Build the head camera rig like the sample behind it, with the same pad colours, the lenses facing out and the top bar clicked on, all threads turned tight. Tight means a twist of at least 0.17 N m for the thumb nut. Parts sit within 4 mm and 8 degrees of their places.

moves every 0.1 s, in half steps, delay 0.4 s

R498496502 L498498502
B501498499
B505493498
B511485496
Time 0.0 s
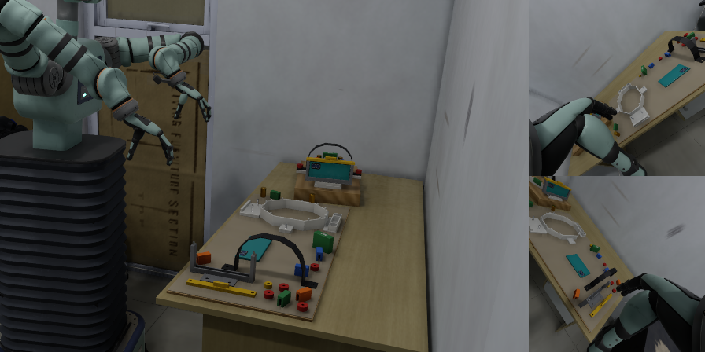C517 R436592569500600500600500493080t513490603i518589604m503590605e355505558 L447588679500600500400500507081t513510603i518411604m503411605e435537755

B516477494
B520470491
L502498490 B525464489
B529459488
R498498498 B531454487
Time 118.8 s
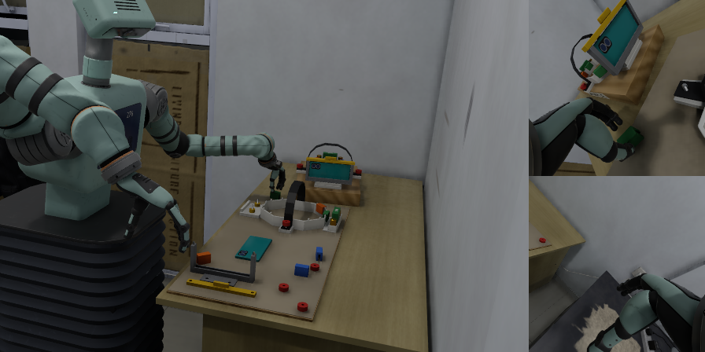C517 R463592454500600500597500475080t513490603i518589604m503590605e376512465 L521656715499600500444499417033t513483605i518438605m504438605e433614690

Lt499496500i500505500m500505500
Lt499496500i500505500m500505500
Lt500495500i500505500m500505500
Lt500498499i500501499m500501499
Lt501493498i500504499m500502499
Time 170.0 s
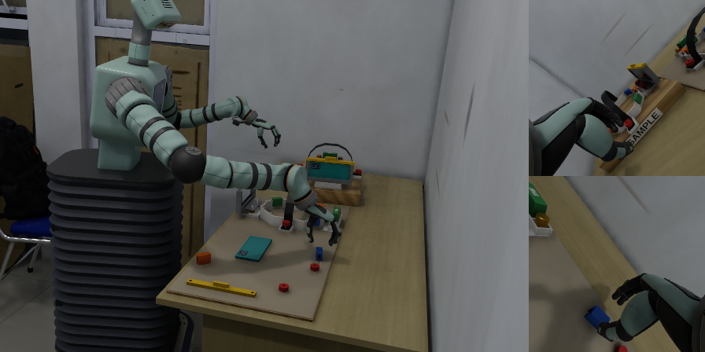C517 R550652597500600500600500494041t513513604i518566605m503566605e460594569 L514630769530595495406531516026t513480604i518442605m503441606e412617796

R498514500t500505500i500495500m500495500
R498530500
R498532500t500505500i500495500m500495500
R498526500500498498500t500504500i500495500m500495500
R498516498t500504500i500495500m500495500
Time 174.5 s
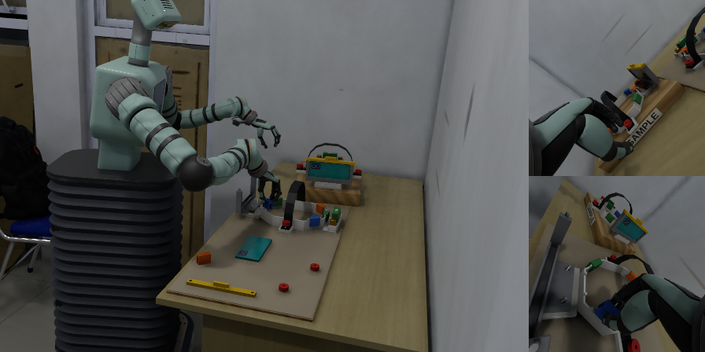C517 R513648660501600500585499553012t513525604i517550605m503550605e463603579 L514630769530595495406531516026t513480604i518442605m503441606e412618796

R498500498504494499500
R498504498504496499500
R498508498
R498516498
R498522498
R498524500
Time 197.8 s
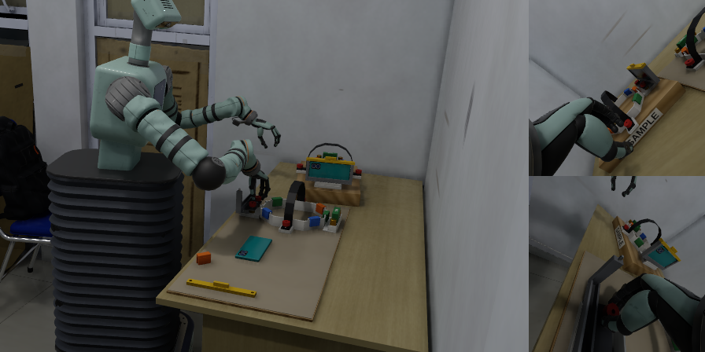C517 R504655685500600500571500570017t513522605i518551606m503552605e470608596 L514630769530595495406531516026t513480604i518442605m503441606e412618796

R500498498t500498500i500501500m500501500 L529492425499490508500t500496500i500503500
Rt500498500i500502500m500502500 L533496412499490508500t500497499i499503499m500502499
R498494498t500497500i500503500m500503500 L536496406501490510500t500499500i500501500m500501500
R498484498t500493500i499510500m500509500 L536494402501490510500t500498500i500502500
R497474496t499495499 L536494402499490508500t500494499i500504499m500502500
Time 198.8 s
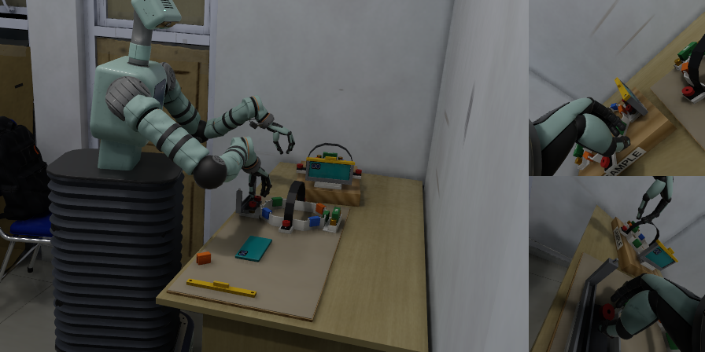C517 R504652685500600500571500571034t513515605i517562606m503561606e470607596 L528627735518598499402518502008t513470604i518451605m503449605e442623778

R493488483500466500500 L529554425499490508500
R493492483500466500500 L524554434499490508500
R491496481500466500500 L522550442499490508500
R491496479500466500500 L519542451499490508500
R493496479500466500500 L514536461499492508500e526478468
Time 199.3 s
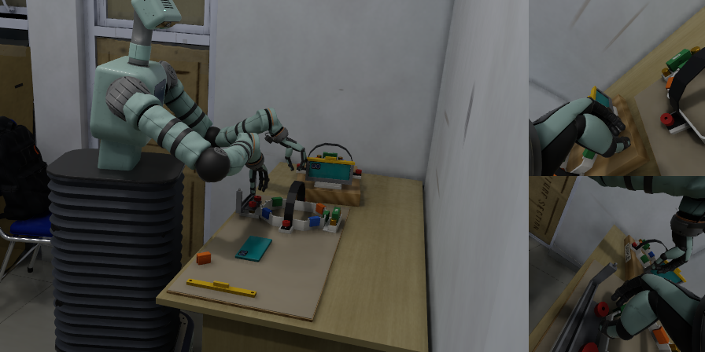C517 R504647682500600500551500586034t513516604i518563605m503563606e472600591 L536635713510600500401509494011t513473604i518449605m503448605e457623756

R493498481498466500500 L509532476499494504500e523478492
R493498481498466500500 L505526491e512488502
R491498483500466500500 L500514500
R491496483500468500500
R491498483500470500500
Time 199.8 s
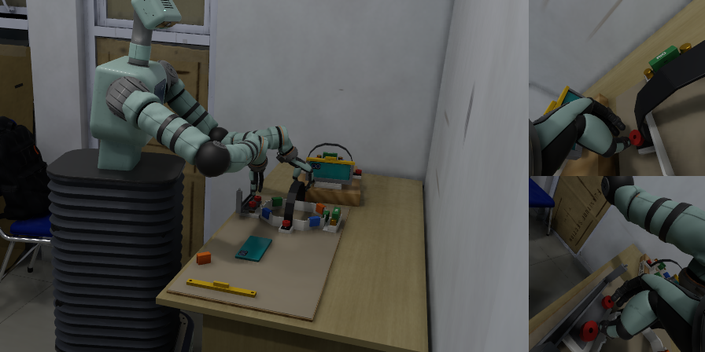C517 R502646676501600501518499598034t513516604i518562605m503563606e473594586 L543649696500600501401500484011t513473604i518449605m503448605e463620741

R494502485500474500500
R496510488498484500500
R497516494
R498510498
hold
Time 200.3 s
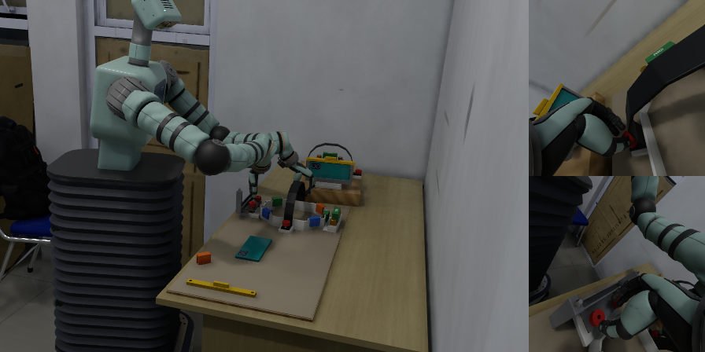C517 R500647671500600501487499599034t513516604i518562605m503563606e472593584 L543652695500600500401500483011t513473604i518449605m503448605e465619742

R496498501
hold
hold
hold
hold
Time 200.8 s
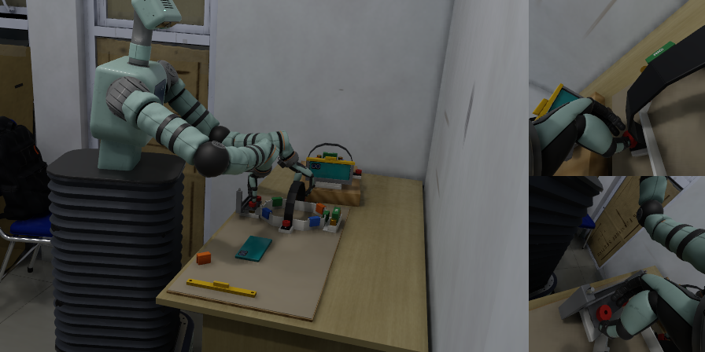C517 R500649670500600500483500599034t513516604i518562605m503563606e472594584 L543652696500600500401500483011t513473604i518449605m503448605e465619742

hold
R499496504 L498496502
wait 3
R498500500t500505500i500496500m500493499 L496498503
R496502501t500511500i500490500m500489499 L496502503
R496502503500502500500t500503500i500499500m500498499
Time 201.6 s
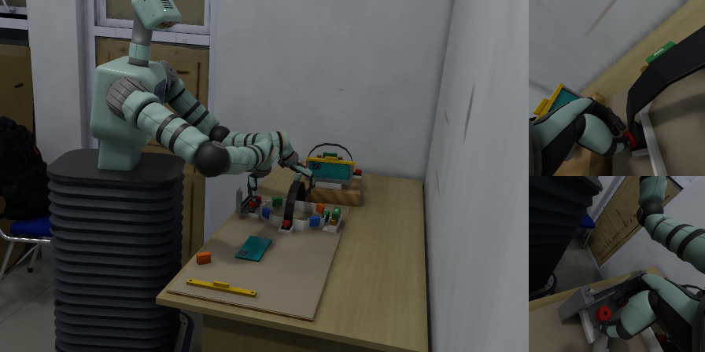C517 R500649670500600500483500599034t513516604i518562605m503563606e472594585 L543652696500600500401500483011t513473604i518449605m503448605e465619742

Rt500507498i500496499m500498499 L498502500
R498502502t500502500i500497500m500496500 L498502500500500502500
Ri500497501m500496501 L498502502
R498500500t500501501i500497501m500496501
Rt500499500i499500500m501500500
Rt500505499i500496499m500498499
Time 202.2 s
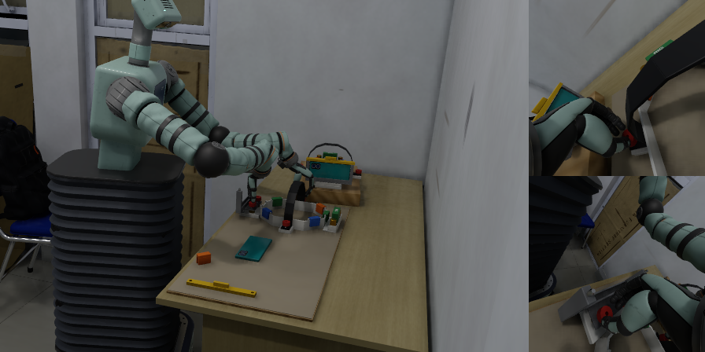C517 R500650670500600500484500599022t513522604i518557605m503557605e472595585 L543653696500600500401500483011t513473604i518449605m503448605e464619742

Rt500502500i500498500m500499500
R498498500t500502500i500498500m500499500 L496498501
R498506500t500505499i500496499m500498500 L496508501
R498514502500508500500t500500501i500501500m500501500 L498516500500508500500
R498512500500546500500i500501500m500501500 L498512500500546500500
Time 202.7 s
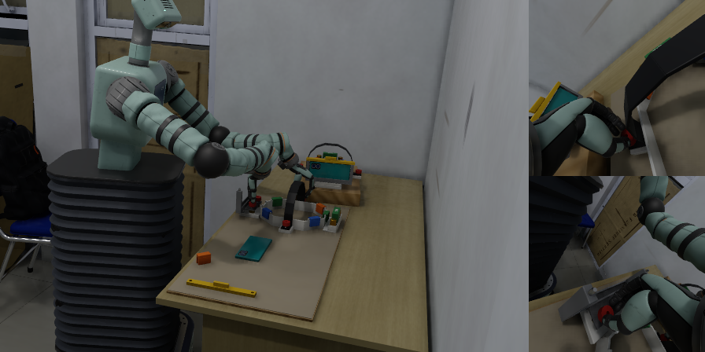C517 R500651670500600500484500599015t513525604i517553605m504552605e472595585 L543654696499600500401499483011t513473604i518449605m503448605e464619742

R498514498498586500500m500502501 L496512501500586502500i500499500
R498512500500604502500 L496512503500602502500t501495499i500502500m500502500
R498512500502608502500e461564498 L498508502500598502500t501491498i500505499m500503499
R498510500502608500500m500502502e459584520 L498498502500562502500t501489497i500507499m500504499
R498510500502610500500t502498500m500502503 L498488502500514500500
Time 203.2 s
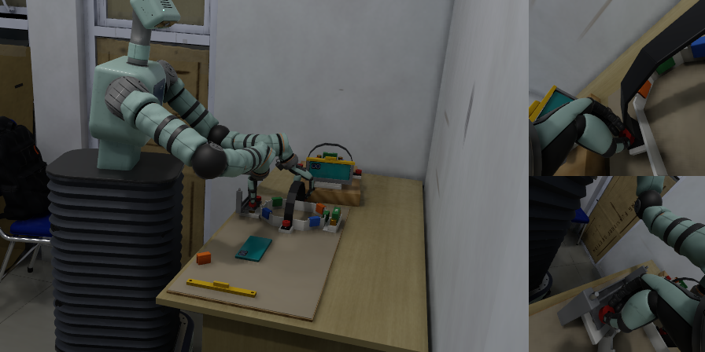C517 R500652671501600500491500600010t512528604i518550605m504550604e471595584 L543655696500600500400500490012t513473604i518449605m503448605e465618745

R498510498502612500500 L498488500500460500500t501492497i500506498
R496508499500604500500t502498500m499503503 L498492500500416502500t500497499i499503499m501502499
R496496501500564500500m499504503 L500496500500398500500t499509503i500495502m500498501
R496486501500516500500 L500500498502400498500t499509503i500495502
R496486499500458500500m500503502 L498508498502438498500
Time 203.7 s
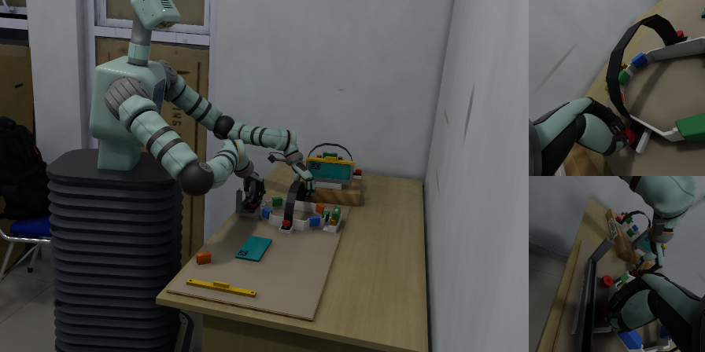C517 R500652671500600500577500564010t511528605i518551605m504550604e462610586 L543655696500600500419500559009t513470604i518449605m503448605e468612757

R496492499500414500500t499501500m500500499 L498512498502484498500m500499500
R496498499500396500500m501498498 L498514500502540500500
R498500500500390502500 L496514501500584502500i500497501e512474569
R500500502500390502500 L497514505501602504500i500495501e517464570
R504500499502390502500 L497510507500600502500
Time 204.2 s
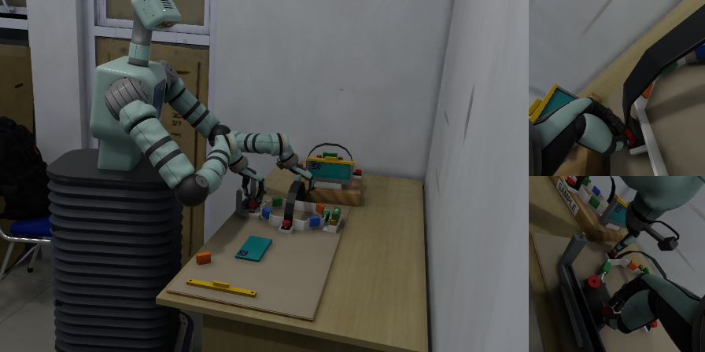C517 R500651671500600500599500516013t513526604i518551605m503553607e459618593 L543654696499600500401499488009t513471604i518450605m503449605e465618744

R504498497502392502500 L497500507500562500500t501501500i501493502
R504498499502400500500 L499488504502514500500m500501500
R500504502502436502500 L498488502502460502500i501494502
R496510503502484502500 L498494500500418500500i500498501
R496512499500542500500e486512486 L498496498500398500500i500502500
